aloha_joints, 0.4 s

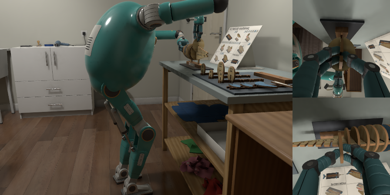R joints 113 57 -63 110 101 -95 4, 452 -79 990, 4 7 -100, 24 97 8, 0, tips 0 -9 144, 12 9 146, -12 9 146. L joints 70 65 -42 79 -43 80 5, 518 167 906, -21 -86 -46, 97 -24 1, 0, tips 0 9 145, 12 -8 146, -12 -8 146. Torso joints 406. Base. Camera -480 -1473 1017, 37 90 -24, 92 -38 -1
[1.228, 1.130, -0.730, 1.375, -0.756, 1.395, 0.095, 0.00, 0.000, 0.009, 0.145, 0.012, -0.008, 0.146, -0.012, -0.008, 0.146, 1.968, 0.995, -1.102, 1.917, 1.771, -1.661, 0.067, 0.00, 0.000, -0.009, 0.144, 0.012, 0.009, 0.146, -0.012, 0.009, 0.146, 0.406, 0.000, 0.000, 0.000]

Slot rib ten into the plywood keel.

[1.229, 1.130, -0.730, 1.374, -0.756, 1.396, 0.094, 0.00, 0.000, -0.012, 0.133, 0.012, 0.009, 0.137, -0.012, 0.008, 0.138, 1.930, 0.993, -1.118, 1.938, 1.734, -1.634, 0.072, 0.00, 0.000, 0.010, 0.134, 0.012, -0.008, 0.138, -0.012, -0.007, 0.138, 0.406, 0.000, 0.000, 0.000]
